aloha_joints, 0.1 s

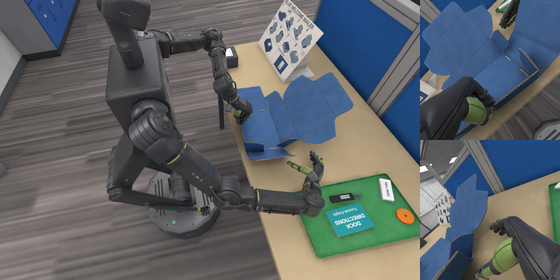R joints 35 27 -5 45 99 -75 -17, 569 -242 836, -16 92 -36, 98 18 0, 92, tips 14 -6 124, 21 100 125, 4 100 125, -13 101 121, -28 100 105. L joints 74 24 -97 119 41 -83 90, 382 4 848, -14 0 -99, -97 18 14, 0, tips 14 -37 124, 21 -49 125, 4 -49 125, -12 -47 120, -27 -48 109. Torso joints 413. Base. Camera 159 -649 1664, 6 58 -81, 98 -20 -7
[1.286, 0.420, -1.695, 2.085, 0.713, -1.451, 1.569, 0.00, 0.014, -0.037, 0.124, 0.021, -0.049, 0.125, 0.004, -0.049, 0.125, -0.012, -0.047, 0.120, -0.027, -0.048, 0.109, 0.618, 0.464, -0.089, 0.784, 1.733, -1.305, -0.295, 0.95, 0.014, -0.006, 0.124, 0.021, 0.100, 0.125, 0.004, 0.100, 0.125, -0.013, 0.101, 0.121, -0.028, 0.100, 0.105, 0.413, 0.000, 0.000, 0.000]

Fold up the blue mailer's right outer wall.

[1.284, 0.418, -1.697, 2.078, 0.719, -1.446, 1.562, 0.00, 0.018, -0.075, 0.103, 0.018, -0.024, 0.111, 0.005, -0.045, 0.123, -0.012, -0.046, 0.119, -0.028, -0.047, 0.109, 0.617, 0.464, -0.088, 0.788, 1.732, -1.303, -0.293, 0.95, 0.014, -0.006, 0.124, 0.021, 0.100, 0.125, 0.004, 0.100, 0.125, -0.012, 0.101, 0.121, -0.028, 0.100, 0.105, 0.413, 0.000, 0.000, 0.000]
